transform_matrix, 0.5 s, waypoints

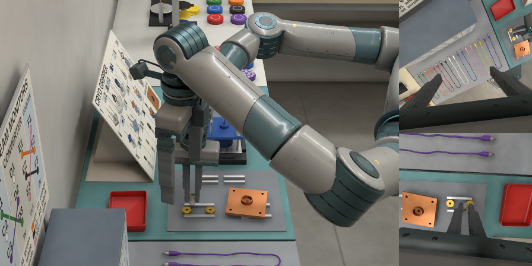R 557 220 850, 0 1 -100, 97 26 1, 14. L 451 561 1211, 0 0 -100, 0 -100 0, 128. Base. Camera 105 1450 1979, 27 -77 -58, -94 -34 1
right matrix: -0.257 0.966 0.003 0.557 0.966 0.257 0.009 0.220 0.008 0.005 -1.000 0.850; gripper: 0.014
left matrix: 1.000 0.002 -0.002 0.451 0.002 -1.000 -0.002 0.561 -0.002 0.002 -1.000 1.211; gripper: 0.128
base: 0.000 0.000 0.000

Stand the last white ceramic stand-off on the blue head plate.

right matrix: 0.248 0.969 -0.003 0.582 0.969 -0.248 0.008 0.033 0.007 -0.005 -1.000 0.948; gripper: 0.007
left matrix: 1.000 0.002 -0.001 0.452 0.001 -1.000 0.000 0.560 -0.001 0.000 -1.000 1.212
